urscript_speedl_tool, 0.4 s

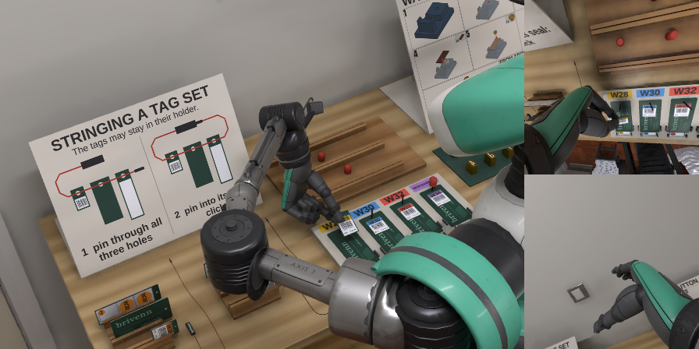R 186 671 1222, -92 34 21, 10 -31 94, 96, tips 15 -12 123, 21 106 124, 4 106 125, -13 107 122, -28 104 102. L 63 1082 1015, 68 53 -50, 51 -84 -19, 0, tips 15 -39 124, 17 -51 125, 7 -45 65, -10 -42 58, -22 -41 52. Camera 1995, -5 69 73, 100 7 0

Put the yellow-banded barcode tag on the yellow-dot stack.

speedl(in_tool([0.000, 0.000, 0.000, 0.00, 0.00, 0.00]), a=5) # right
rq_move(0) # right
set_thumb([0.000, 0.000, 0.000]) # right
set_index([0.000, 0.000, 0.000]) # right
set_middle([0.000, 0.000, 0.000]) # right
set_ring([0.000, 0.000, 0.000]) # right
set_little([0.000, 0.000, 0.000]) # right
speedl(in_tool([-0.001, -0.024, 0.013, 0.01, -0.10, 0.06]), a=5) # left
rq_move(255) # left
set_thumb([0.002, -0.002, -0.002]) # left
set_index([0.000, 0.000, 0.000]) # left
set_middle([0.000, 0.000, 0.000]) # left
set_ring([0.001, -0.003, -0.002]) # left
set_little([0.000, 0.000, 0.000]) # left
